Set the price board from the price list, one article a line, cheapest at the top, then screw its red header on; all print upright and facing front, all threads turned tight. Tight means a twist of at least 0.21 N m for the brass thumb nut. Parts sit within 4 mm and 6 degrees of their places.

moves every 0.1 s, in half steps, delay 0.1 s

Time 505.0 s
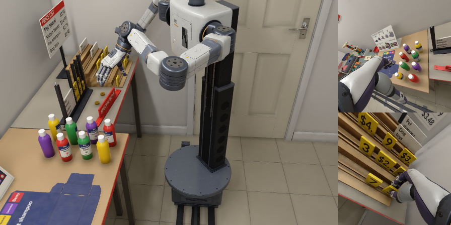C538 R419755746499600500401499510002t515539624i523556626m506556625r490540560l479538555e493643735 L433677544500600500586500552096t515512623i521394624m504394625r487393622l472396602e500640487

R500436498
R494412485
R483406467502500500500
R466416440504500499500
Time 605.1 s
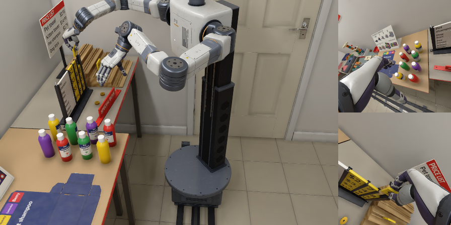C538 R362690648499598520401497510003t516533624i523551624m508550626r490541557l480538554e431644707 L433677544500600500586500552096t515512623i521394624m504394625r487393622l472396602e500641487

R493504498501498489500
R493504498503498487500
R494506500503498487500
R496510501
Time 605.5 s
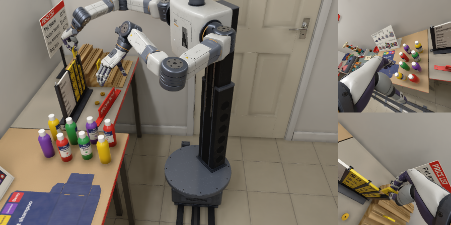C538 R361690648505597522400503509003t516533624i523551624m508550626r490541557l480538554e430644705 L433677544500600500586500552096t515512623i521394624m504394625r487393622l472396602e500641487

R498512500501500498500
R500514500
R500512500
R499510496
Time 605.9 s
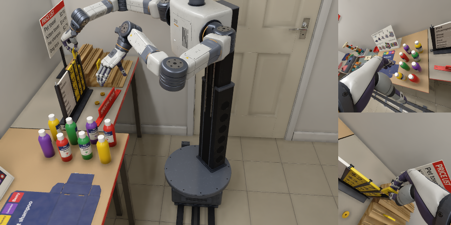C538 R361693648507597523401505508003t516533624i523551624m508550626r490541557l480538554e429645704 L433677544500600500586500552096t515512623i521394624m504394625r487393622l472396602e500641487

R500504494498500500500
R500502500488500501500
R501504512476500502500
R502506518470500503500
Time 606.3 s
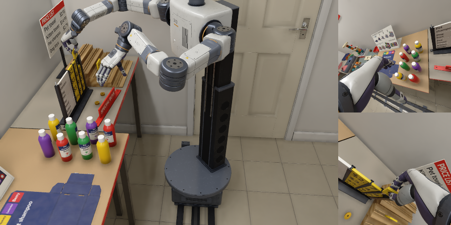C538 R360694647507598518400505508003t516533624i523551624m508550626r490541557l480538554e430645704 L433677544500600500586500552096t515512623i521394624m504394625r487393622l472396602e500641487

R503512520472500503500
R501524512
R501542504494500500500
R500556500
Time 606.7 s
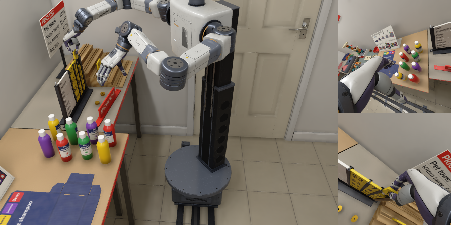C538 R361697650505600503400505507003t516533624i523551624m508550626r490541557l480538554e436644711 L433677544500600500586500552096t515512623i521394624m504394625r487393622l472396602e500641487

R500560500
R500542500
hold
hold
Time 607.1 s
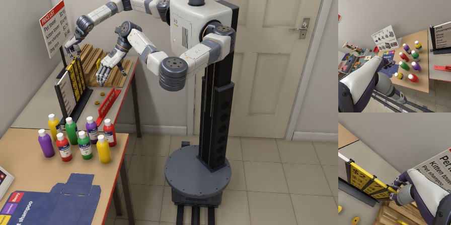C538 R361707650506600503400505507003t516533624i523551624m508550626r490541557l480538554e436646711 L433677544500600500586500552096t515512623i521394624m504394625r487393622l472396602e500641487

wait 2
Rt501515495i499494498m498492496l500500501
Rt500505499i500498500m499497499l500500501
Rt500499500i500501500m500501500l501500500
Rt500497500i500503500m500503500l501500500
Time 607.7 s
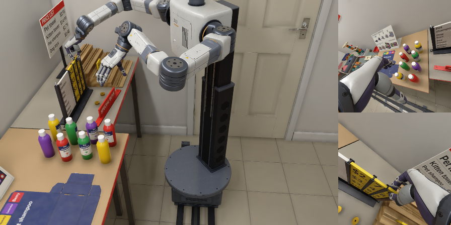C538 R361707650506600503400505507004t516532624i523551625m509551626r490541557l479538555e436646711 L433677544500600500586500552096t515512623i521394624m504394625r487393622l472396602e500641487

Rt500495500i500506500m500505499
Rt500485500i501519500m501522499r500500502l500500502
Rt500489500m499519499r500501505
Rt500496500i500512500r500500505l500501504
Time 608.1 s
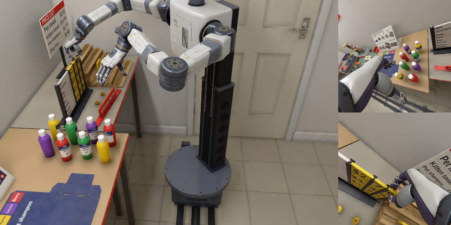C538 R361707650506600503400505507028t516522624i523564625m509565626r490541559l479538555e436646711 L433677544500600500586500552096t515512623i521394624m504394625r487393622l472396602e500641487

Rt500502500m498503500
Rm498500500r500500502l500501503
R500496500r500500502
R501468498
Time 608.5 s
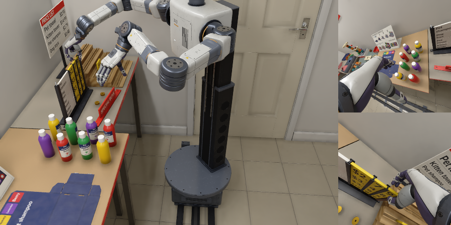C538 R361707650506600503400505507035t516521624i523571625m507572625r490541563l479539559e436646711 L433677544500600500586500552096t515512623i521394624m504394625r487393622l472396602e500641487

R510440491r500500502
R538444470499504502500
R567470446499506502500r500499501
R584506432499508502500
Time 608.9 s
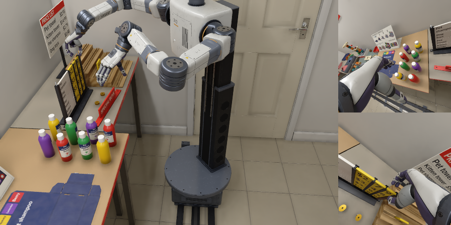C538 R365698646505600502400504509035t516521624i523571625m506572625r490541565l479539560e436645712 L433677544500600500586500552096t515512623i521394624m504394625r487393622l472396602e500641487

R583536430499508502500e480510478
R577566435499508502500
R568582442499506502500
R565592447500506500500
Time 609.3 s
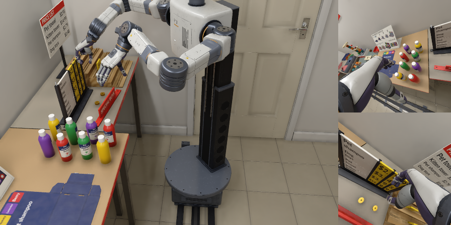C538 R381706633502600501401502514035t516521624i523571625m506572625r490540566l479539560e433647708 L433677544500600500586500552096t515512623i521394624m504394625r487393622l472396602e500641487

R563594447500506500500
R563594447498506500500
R561594448499506502500e474554445
R564596449499506502500e474554438
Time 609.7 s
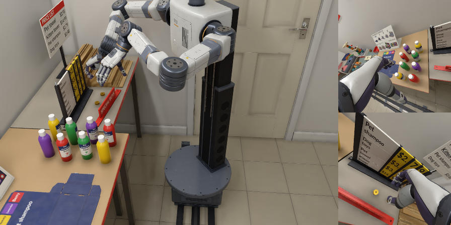C538 R394724623501600500402501518035t516521624i523571625m506572625r490540566l479539560e428656700 L433677544500600500586500552096t515512623i521394624m504394625r487393622l472396602e500641487

R560592450500506502500e480562437
R545584464e490556451
R526572479500502500500e498544466
R509542494498502500500
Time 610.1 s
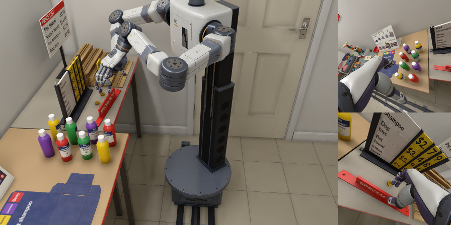C538 R404742614500600501402500522035t516521624i523571625m506572625r490540566l479539560e424667688 L433677544500600500586500552096t515512623i521394624m504394625r487393622l472396602e500641487

R503518497
hold
hold
hold
R499510502t499505500i500497500m500496500
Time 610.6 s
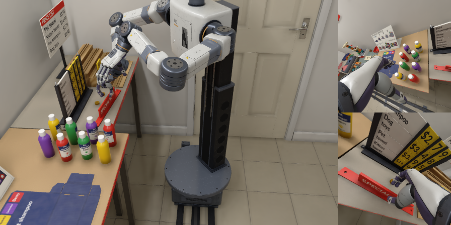C538 R405746613500600500403500522035t516521624i523571625m506572625r490540566l479539560e424670686 L433677544500600500586500552096t515512623i521394624m504394625r487393622l472396602e500641487

R499522504502500500500
R499532502t500505500i500497500m500496500
R500534500t500504500i500497500m500496500
R500530500t500504500i501497500m500496500
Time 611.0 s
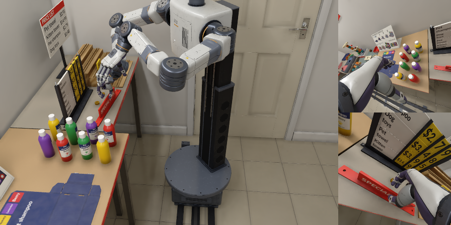C538 R404749614500600501403500522027t515526624i523568625m506568625r490540566l479539560e424672686 L433677544500600500586500552096t515512623i521394624m504394625r487393622l472396602e500641487

R500520500t500504500i501497500m500496500
R500510500t500504500i500497500m500496500
Rt500504500i500496500m500496500
Rt500504500m500496500
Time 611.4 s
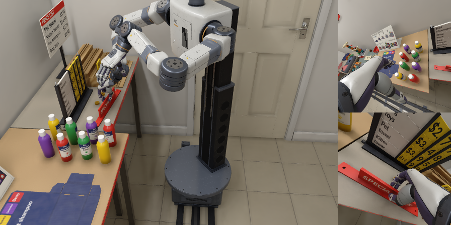C538 R404754614500600501403500522018t515531624i524565625m506563625r490540566l479539560e425674685 L433677544500600500586500552096t515512623i521394624m504394625r487393622l472396602e500641487

Rt500504500i500496500m500495500
Rt500504500i500496500m500495500
Rt500504500i500496500m500495500
Rt500499500i500496500m500495500
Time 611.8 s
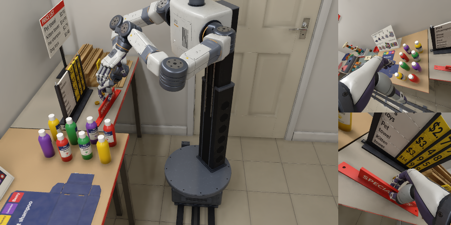C538 R404754614500600501403500522008t515535624i524560625m506557625r490540566l479539560e425674685 L433677544500600500586500552096t515512623i521394624m504394625r487393622l472396602e500641487

Rt500499500i500496501m500500499
Ri500496500m500501499
Ri500494500
Rt500508498i499497499m500496499
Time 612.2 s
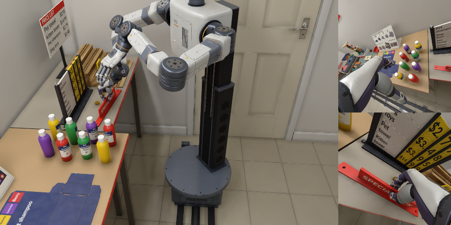C538 R404754614500600501403500522007t515534625i524555626m506556625r490540566l479539560e425674685 L433677544500600500586500552096t515512623i521394624m504394625r487393622l472396602e500641487

Rl500499496
hold
Rt501507498l501499496
hold
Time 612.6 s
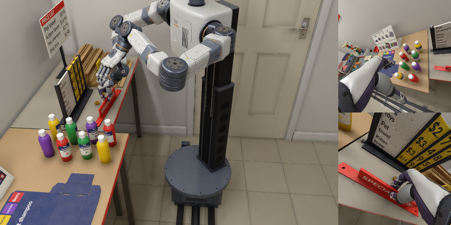C538 R404754614500600501403500522005t515535625i524555626m506555625r490540566l479538557e425674685 L433677544500600500586500552096t515512623i521394624m504394625r487393622l472396602e500641487

hold
Rl500500499
hold
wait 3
R498472500
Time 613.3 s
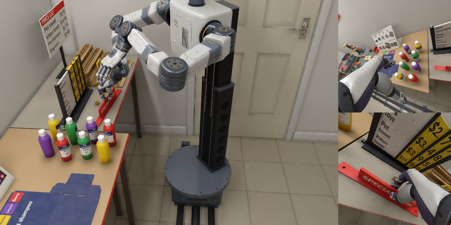C538 R404754614500600501403500522004t515536625i524555626m506555625r490540566l479538554e425674685 L433677544500600500586500552096t515512623i521394624m504394625r487393622l472396602e500641487

R496442501
R484412500e492458518
R472402503500498502500e490448519
R457398502500496502500
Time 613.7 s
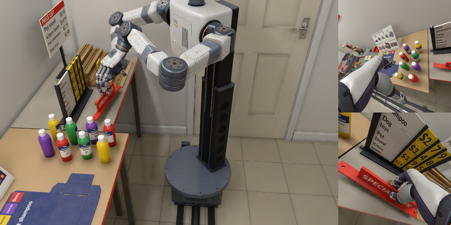C538 R403742614500600500403500522005t515536625i524555626m506555625r490540566l479538554e424670687 L433677544500600500586500552096t515512623i521394624m504394625r487393622l472396602e500641487

R447400503
R443402504500496500500
R443404504500494500500
R444404506500494502500
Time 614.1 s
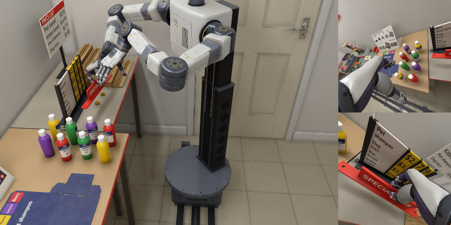C538 R392722615499600501402499519005t515536624i524555626m506555625r490540566l479538554e423660691 L433677544500600500586500552096t515512623i521394624m504394625r487393622l472396602e500641487

R442402506500496502500e497456511
R443404504500496502500
R443404502500496502500
R443404504500496502500
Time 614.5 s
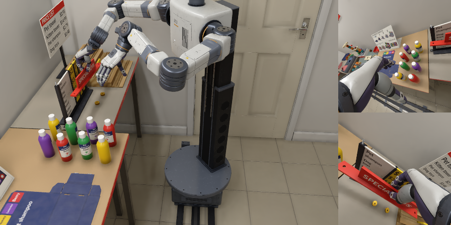C538 R381703615499600501401498516005t515536624i524555626m506555625r490540566l479538554e423652693 L433677544500600500586500552096t515512623i521394624m504394625r487393622l472396602e500641487

R441406504500496502500
R435418506499494502500
R429434505499494502500
R432464507500494502500
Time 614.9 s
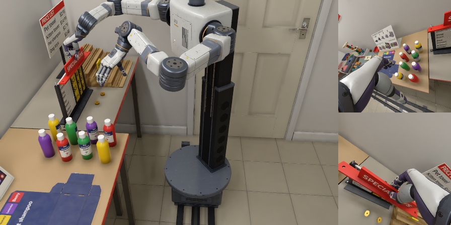C538 R369686616498600500401497513005t515536624i524555626m506555625r490540566l479538554e421647692 L433677544500600500586500552096t515512623i521394624m504394625r487393622l472396602e500641487

R439490505500494502500e493492487
R464504503
hold
hold
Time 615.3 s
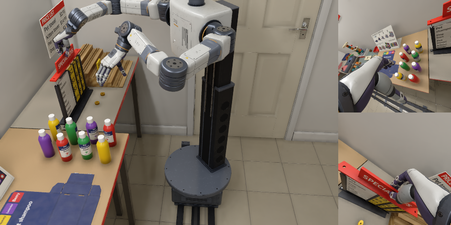C538 R359684617497600501400497509005t515536624i524555626m506555625r490540566l479538554e420645690 L433677544500600500586500552096t515512623i521394624m504394625r487393622l472396602e500641487

hold
hold
R500504498505498503500
R500508498507498504500
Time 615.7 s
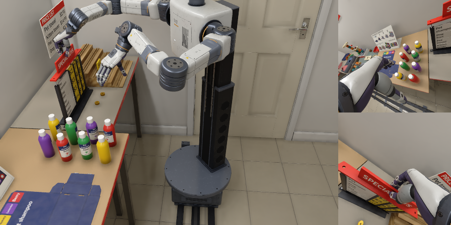C538 R359684617496600501401496509005t515536624i524555626m506555625r490540566l479538554e420645691 L433677544500600500586500552096t515512623i521394624m504394625r487393622l472396602e500641487

R500508498
R502506500502498501500
R502506500
R500506500
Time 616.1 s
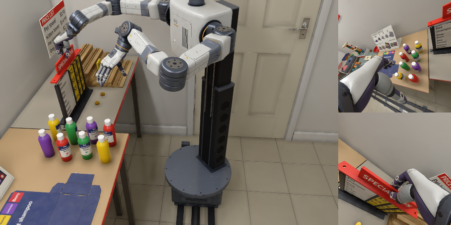C538 R359685617495600504400494508005t515536624i524555626m506555625r490540566l479538554e420646690 L433677544500600500586500552096t515512623i521394624m504394625r487393622l472396602e500641487

R500508500
R500510500
hold
hold
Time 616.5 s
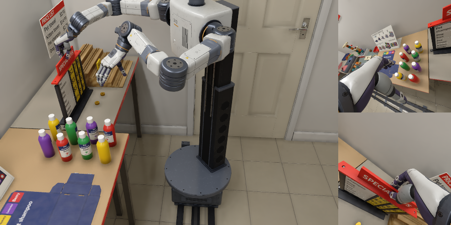C538 R359687617495600504400494507005t515536624i524555626m506555625r490540566l479538554e420646690 L433677544500600500586500552096t515512623i521394624m504394625r487393622l472396602e500641487

hold
R500506500
R500514500
R500518500
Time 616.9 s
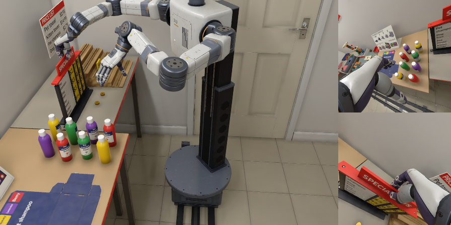C538 R359688617494600504400494508005t515536624i524555626m506555625r490540566l479538554e420647690 L433677544500600500586500552096t515512623i521394624m504394625r487393622l472396602e500641487

R500514500
R502510500
R502506500
hold
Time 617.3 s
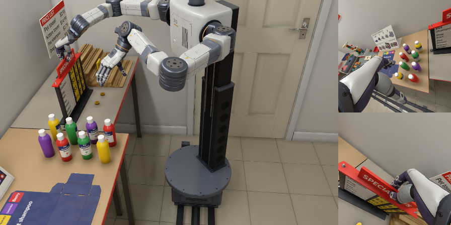C538 R359691617494600504400494508004t515536624i524555626m506555625r490540566l479538554e420648690 L433677544500600500586500552096t515512623i521394624m504394625r487393622l472396602e500641487

hold
Rt500503499i500498499m500499499
Rt499500500i500499500m500499500
Rt500498500i500502500m500502500
Rt500496500i500504500m500504500
Rt500490500i501512500m500512500l500500501
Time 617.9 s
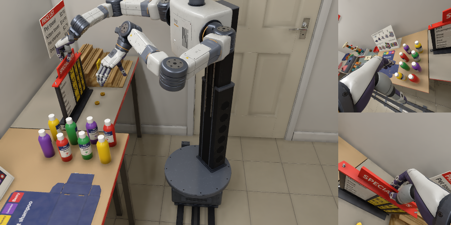C538 R359691617494600504400494508007t515534625i524557626m506556625r490540566l479538554e420648690 L433677544500600500586500552096t515512623i521394624m504394625r487393622l472396602e500641487

Rt500479500i499518500m500522500l500500503
Ri499521500m500521500
Rl500501503
Ri500507499l500501502
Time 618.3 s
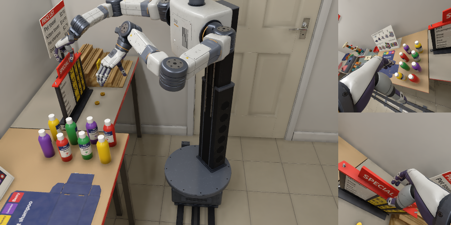C538 R359691617495600504400494507048t515515625i523578626m507579625r490540566l479538557e420648690 L433677544500600500586500552096t515512623i521394624m504394625r487393622l472396602e500641487

hold
Rl500500501
Rl500500501
R500482500
R500452500
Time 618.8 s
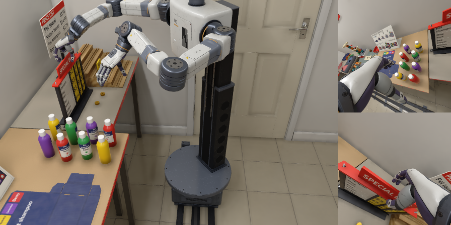C538 R359691617495600504400494507054t515512625i523581625m507581625r490540566l479539559e420648690 L433677544500600500586500552096t515512623i521394624m504394625r487393622l472396602e500641487

R515440502500492498500
R543458506499476496500
R565482513499464496500
R574496515499458496500
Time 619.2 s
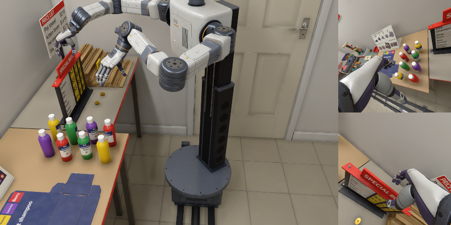C538 R364682618496600503400496498054t515512625i523581625m507582625r490540566l479539559e421645693 L433677543500600500586500552096t515512623i521394624m504394625r487393622l472396602e500641487

R569516514499458494500
R562548509499462494500
R549582506499470496500
R536606505499478496500e526510531
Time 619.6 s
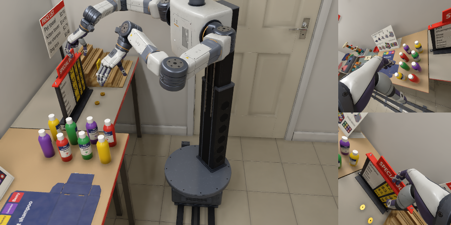C538 R377687620498600502404498471054t515512625i524581625m507582625r490540566l479539559e429645704 L433677544500600500586500552096t515512623i521394624m504394625r487393622l472396602e500641487

R524620504498486499500e517512518
R519624503498488499500
R517622504500490498500
R517624504500490498500
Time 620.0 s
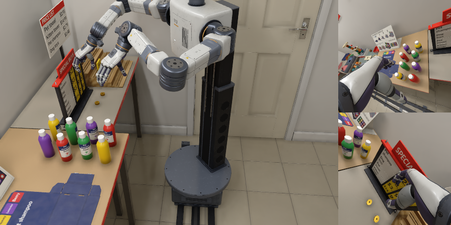C538 R382711621499600500408499461054t515512625i524581625m507582625r490540566l479539559e433648708 L433677544500600500586500552096t515512623i521394624m504394625r487393622l472396602e500641487

R517624504500490500500
R517624502500490500500
R517620502500492498500
R515620502500492498500
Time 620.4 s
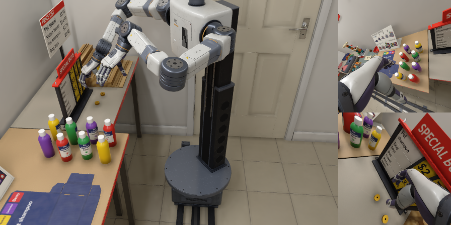C538 R385735621500600501411500455054t515512625i524581625m507582625r490540566l479539559e432655706 L433677544500600500586500552096t515512623i521394624m504394625r487393622l472396602e500641487

R511606503498494500500e492538477
R509588502498496500500
R504562501500498500500
R502530500
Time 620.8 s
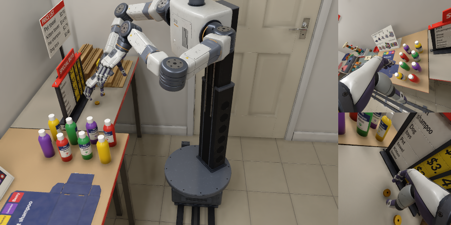C538 R388755622500600500413500451054t515512625i524581625m507582625r490540566l479539559e431662702 L433677544500600500586500552096t515512623i521394624m504394625r487393622l472396602e500641487

hold
R500498500
hold
R500502500t500505500i500495500m500495500
R498516500
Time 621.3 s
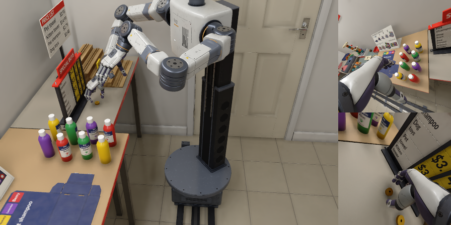C538 R388757622500600500413500451054t515513625i524581625m507581625r490540566l479539559e431664701 L433677544500600500586500552096t515512623i521394624m504394625r487393622l472396602e500641487

R497532503t500505500i500495500m500495500
R497538503t500504500i500496500m500495500
R499532502499500502500t500504500i500496500m500495500
R500520500t500504500i500496500m500495500
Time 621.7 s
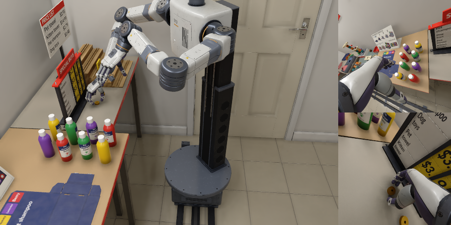C538 R387763622500600500413500451041t515519625i523575625m506574625r490540566l479539559e431667699 L433677544500600500586500552096t515512623i521394624m504394625r487393622l472396602e500641487

Rt500504500i500496500m500495500
Rt500505500i500496500m500495500
Rt500505500i500496500m500495500
Rt500505500i500496500m500495500
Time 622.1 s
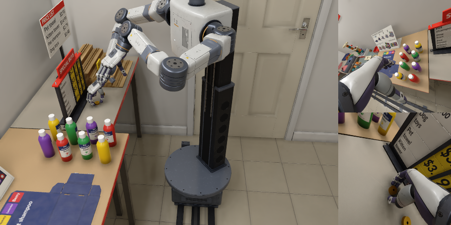C538 R387765622499600500413499451031t515523625i523570625m506568625r490540566l479539559e431669699 L433677544500600500586500552096t515512623i521394624m504394625r487393622l472396602e500641487

Rt500506499i500496500m500495500
Rt500506499i500496500m500495500
Rt500506500i500496500m500495500
Rt499500500i500496500m500500499
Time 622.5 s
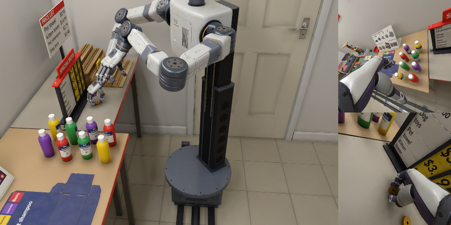C538 R387765622499600500413499451022t515527624i524565625m506563626r490540566l479539559e431669699 L433677544500600500586500552096t515512623i521394624m504394625r487393622l472396602e500641487

Rt500502499i501500500m500498499
Rt501511497i499496499m499494498r500501499l500500499
Rt502521494i499492497m499489496r500500497l501500497
Rt503527491i498488496m499487495
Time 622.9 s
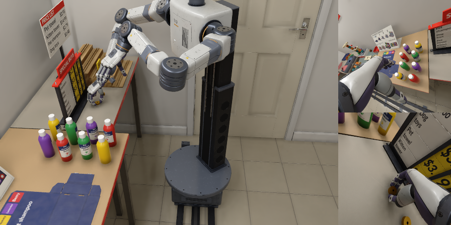C538 R387765622499600500413499451020t515528624i524564625m506562625r490540565l478539559e431669699 L433677544500600500586500552096t515512623i521394624m504394625r487393622l472396602e500641487

Rr500500497l501501497
Ri498488496r500500497l501501497
Rl501499498
hold
